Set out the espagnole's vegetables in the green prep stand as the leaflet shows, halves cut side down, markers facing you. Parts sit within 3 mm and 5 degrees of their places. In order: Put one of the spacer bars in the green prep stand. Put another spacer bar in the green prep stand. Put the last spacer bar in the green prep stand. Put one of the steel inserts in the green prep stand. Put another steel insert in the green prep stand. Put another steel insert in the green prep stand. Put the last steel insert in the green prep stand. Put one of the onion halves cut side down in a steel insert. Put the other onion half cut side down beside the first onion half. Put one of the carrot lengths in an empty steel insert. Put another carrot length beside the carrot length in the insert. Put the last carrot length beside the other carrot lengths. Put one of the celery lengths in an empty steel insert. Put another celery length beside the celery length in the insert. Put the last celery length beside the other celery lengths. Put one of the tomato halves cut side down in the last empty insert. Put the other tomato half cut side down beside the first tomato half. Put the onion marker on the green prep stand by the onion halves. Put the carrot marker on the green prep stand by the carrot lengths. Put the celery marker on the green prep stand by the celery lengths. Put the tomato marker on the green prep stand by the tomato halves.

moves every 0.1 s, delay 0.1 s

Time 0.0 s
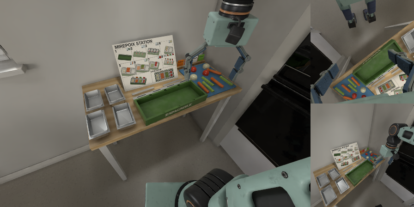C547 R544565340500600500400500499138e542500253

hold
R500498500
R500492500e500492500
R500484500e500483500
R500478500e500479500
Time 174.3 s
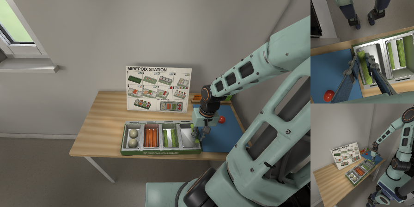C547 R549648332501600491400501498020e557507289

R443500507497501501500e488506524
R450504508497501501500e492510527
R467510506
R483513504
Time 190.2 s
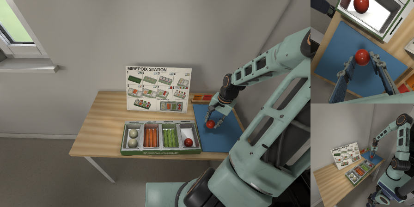C547 R576650356501600501426500568043e568515298

R447496491e476490498
R452500495
R459505498
R474509500
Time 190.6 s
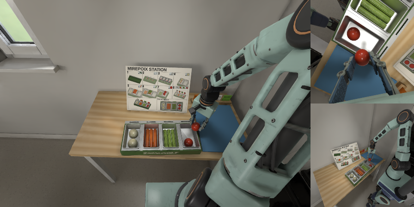C547 R553648351501600500426500568043e557510296

R489512501
R497508501
hold
R500500500500501500500
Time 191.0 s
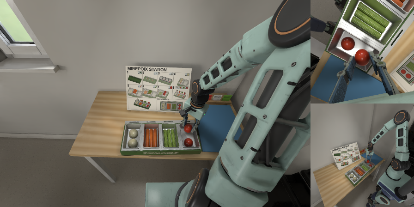C547 R546652351500600500426500568043e554511300

hold
R500500500
R500500500
R500505499500499500500
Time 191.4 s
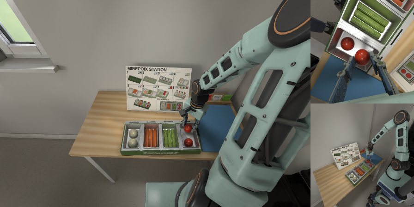C547 R546652351500600500427500568043e554511301

R500511499500498500500
R500517500
R500521501
R500520500
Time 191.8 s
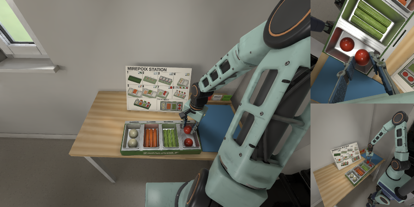C547 R546657351500600500426500567043e555514304

R500516500
R500510500
R500506500
hold
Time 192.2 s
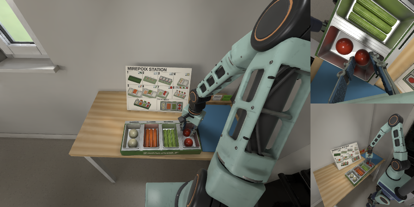C547 R546665351500600500426500567043e555518311

R500501499
hold
hold
hold
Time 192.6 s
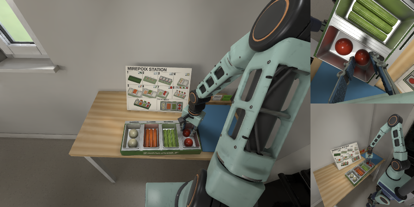C547 R546665351500600500426500567043e555518311

R500500499500500500510
R500500499500500500504
R500499500
R500491500
R500482500
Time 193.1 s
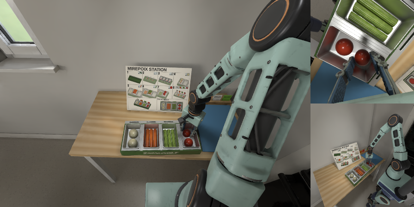C547 R546664351500600500426500567047e555517309

R500473500e501487478
R500469500e500485475
R500475500e498488480
R500482501e498492487
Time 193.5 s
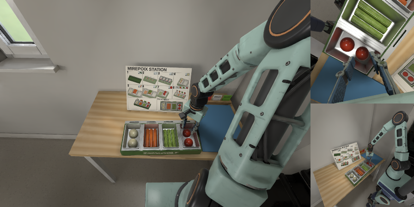C547 R546654351500600500426500567047e555512302

R500492501e499497494
Re500499498
R500500500
hold
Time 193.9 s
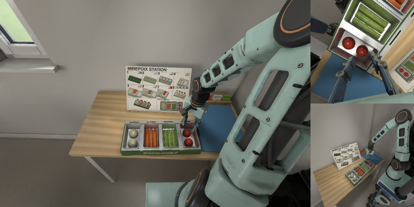C547 R546649351500600500426500567047e554510298

hold
B504496500
B510488500
B516480500
B520474499
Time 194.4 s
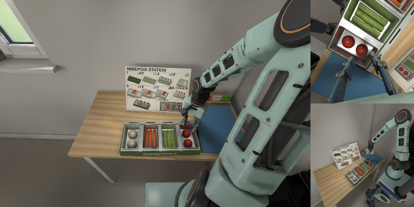C547 R546649351500600500426500567047e555510298

B522471499
B522471500
B520474500
B515480500
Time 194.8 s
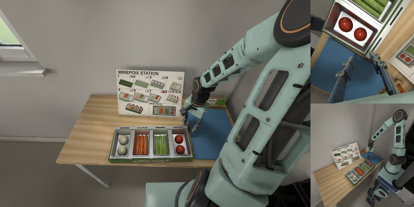C547 R546649351500600500426500567047e554510298

B509488500
hold
hold
hold
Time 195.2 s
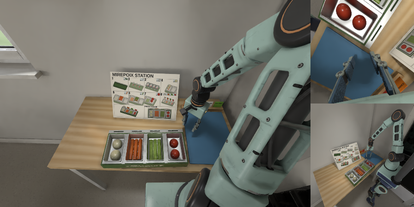C547 R546649351500600500426500567047e554510298

hold
hold
hold
R506500507500498500488
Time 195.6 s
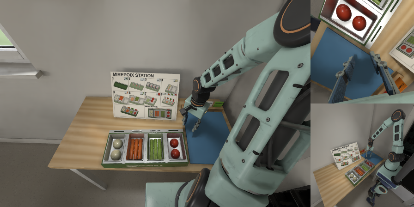C547 R546649351500600500426500567047e554510298

R513500515500494500500
R517501520500486500500
R518501521500478500500
R517501520500475500500
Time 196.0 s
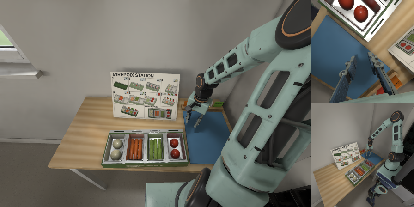C547 R552649358500600500416500555035e558512301

R517501519501474500500
R516501519501473500500
R515500518501474500500
R516500518500474500500
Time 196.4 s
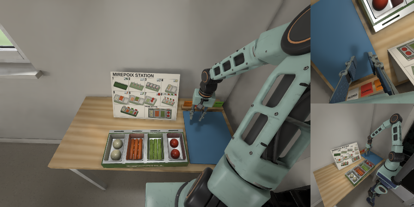C547 R559650366500600500401500517035e566518304

R516500519500474500500e521515505
R515501519501473500500
R516501518501474500500
R515501518501474500500
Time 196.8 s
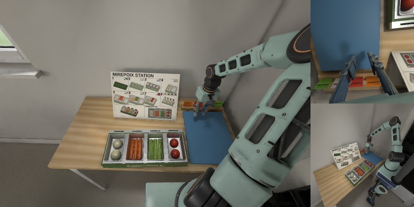C547 R566650374500600500403499476035e575524307

R516501518501474500500
R516500518500474500500
R516500518500474500500
R515501519501473500500
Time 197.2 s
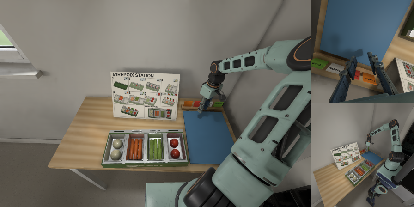C547 R574650383499600499423499436035e583533310

R515501519501473499500
R515501519501474499500e513519506
R516501519501474500500
R517501518501474500500
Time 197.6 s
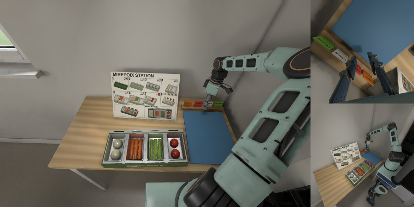C547 R580650391500600500450500413035e587540313

R516500519501474500500
R516500520500475500500
R518501521500478500500
R516501519501485499500
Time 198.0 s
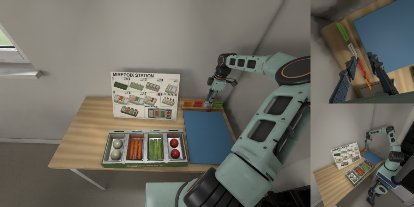C547 R588650400499600499491499400035e591552318

R512501514501493499500
R506500508
hold
R500500500
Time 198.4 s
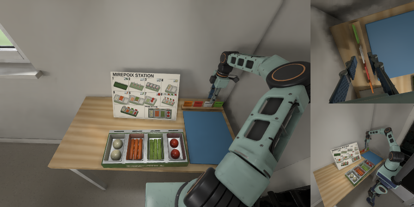C547 R592650404500600500497500400035e590555321

hold
R500501500500500500483
R500507500500499500500
R500514500
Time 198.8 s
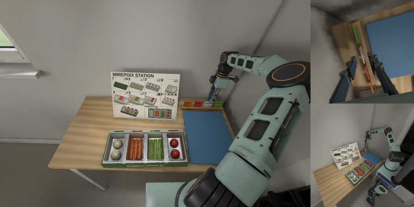C547 R592651404500600500497500400031e590555321

R499517500
R499517501
R500515500
R501511500
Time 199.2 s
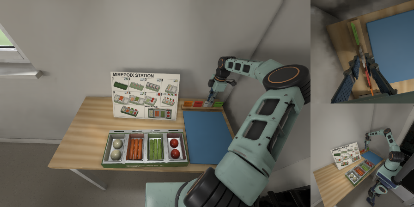C547 R591658405500600500498500400018e591558322

R500505500
hold
hold
R500500500500500500481
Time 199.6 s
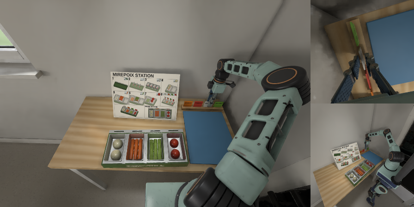C547 R592660405500600500498500400018e591559323

hold
hold
hold
hold
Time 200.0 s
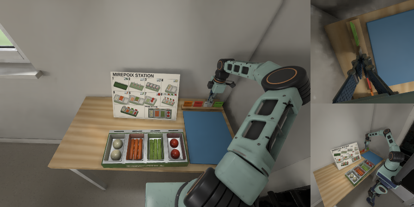C547 R591660405500600500498500400003e591559323

hold
hold
hold
R500492500e502498497
R499484499e501493495
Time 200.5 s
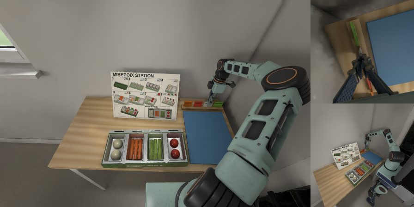C547 R591660405500600500498500400003e591559323

R494481495e500487493
R485482491
R470485484
R456488476500500501500
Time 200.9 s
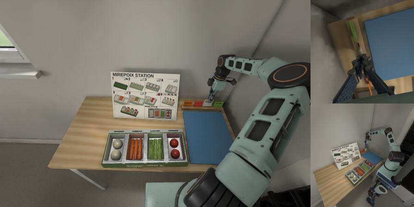C547 R588653403500600500498500400003e591554320

R448490472500499502500
R447490470e491475487
R446491470499500502500
R445491470499500503500
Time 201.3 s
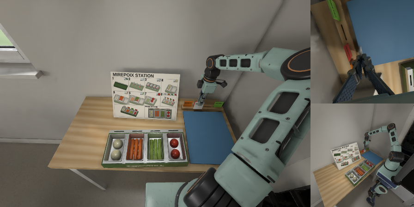C547 R567648391499600501499501400002e587541314

R445492470499499503500
R444492471499499503500
R443492472e483484498
R441493474499499503500
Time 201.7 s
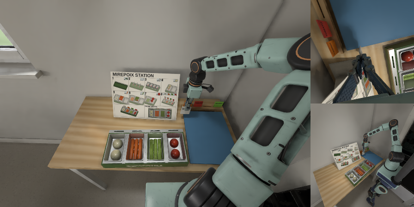C547 R543645378496600501499501400003e580530310

R441495476
R442495478499500503500
R441495480
R440497481500499502500e474495511
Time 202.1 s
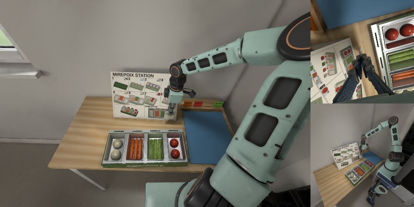C547 R517642367493600500500500400003e570524311

R438498483500499503500e473499514
R440499485e471501515
R438499486500500503500
R438500488500499503500
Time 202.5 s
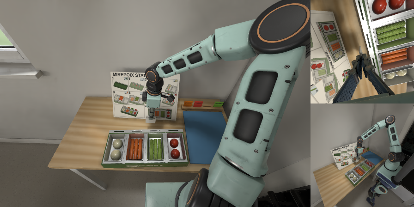C547 R490641359491600500501500400003e556523317

R439500488
R440500488500500502500
R444503489e464510514
R453506490e469512513
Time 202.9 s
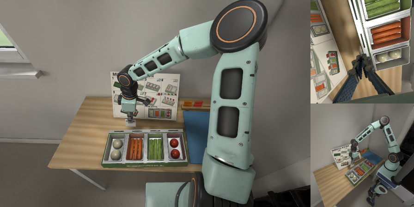C547 R463641353488599500501500400003e539525324

R470510494e478510509
R486513497e488508507
R496508499e496504504
Re500500501
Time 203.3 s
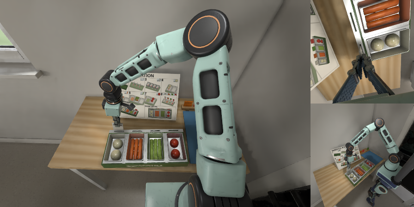C547 R448645350488599500501500400003e528530328

R501500500
hold
hold
R501502500500499501500
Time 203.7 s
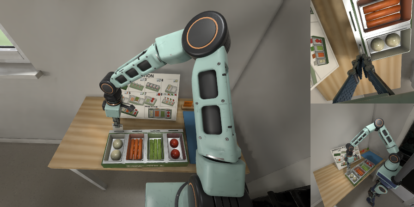C547 R448646350487599500501500400003e528530329

R501504500500499502500
R501506500
R500506500
R500505500
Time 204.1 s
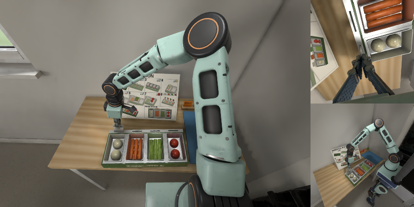C547 R449648350485599500502500400003e529531329

R501503500
R501502500500500499500
R499502500500500495500
R497502500500500492500
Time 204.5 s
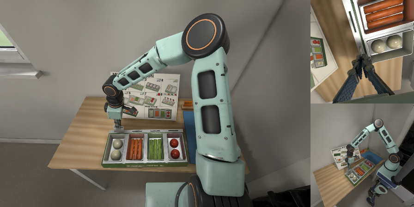C547 R449650350487599500502500400003e528532330

R497503500500500492500
R498504500500500494500
R499505500500500496500
R500506500
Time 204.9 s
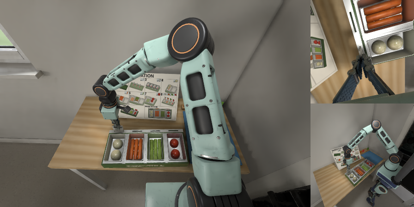C547 R447651350498600500502500400002e520534331

R501506500
R501505500
R501504500
hold
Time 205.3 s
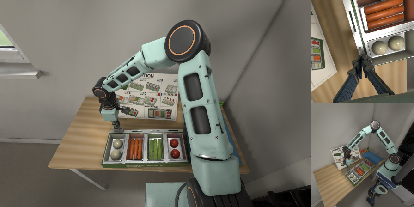C547 R447653350498600500502500400002e519535331

hold
R500500500
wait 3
R500500500500500500518
hold
hold
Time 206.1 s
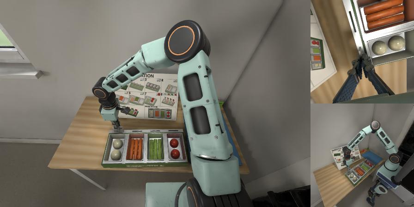C547 R447653350498600500502500400004e519535331

hold
R500498500
R500489500
R502481500
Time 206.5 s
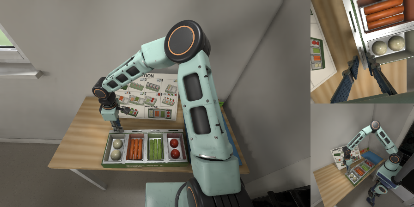C547 R447653350498600500502500400024e519535331

R509480503
R520483506500500500512
R536489511
R549495514
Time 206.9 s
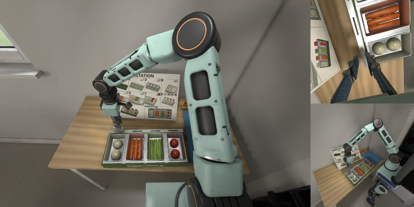C547 R452645351498600500502500400025e524530328

R557498517e541492493
R559500517500501500500e541494492
R560500518e538495489
R560500518499501499500e536497488
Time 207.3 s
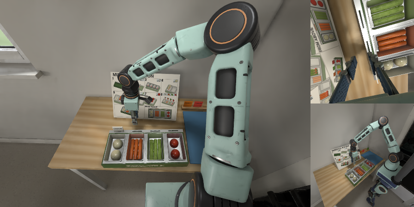C547 R475644358498600500501501400036e541526324

R560500518e534498488
R560500518500501499500e532499487
R559500517e531500487
R559500517500501499500e529502488
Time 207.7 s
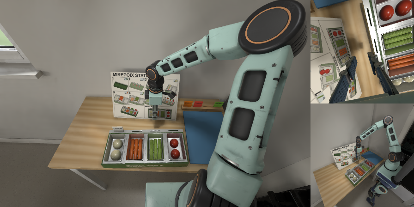C547 R502643366498600500500500400036e557524318

R559501518e528505490
R559501520500501499500e526507491
R559502523e525511495
R556504527501501499500e523515500
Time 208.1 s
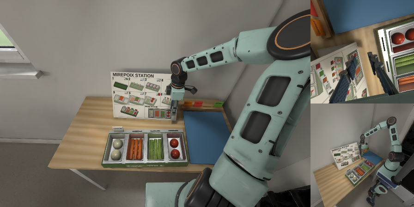C547 R528644374498600500499500400036e570527313

R551507535e519521508
R544509541500501499500e513527517
R533511545500501498500e506531524
R521512544
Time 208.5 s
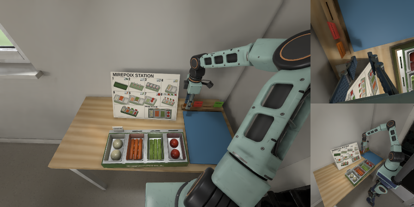C547 R551646389499600499498499400036e579536317

R509511535
R502507523
R499503512
hold
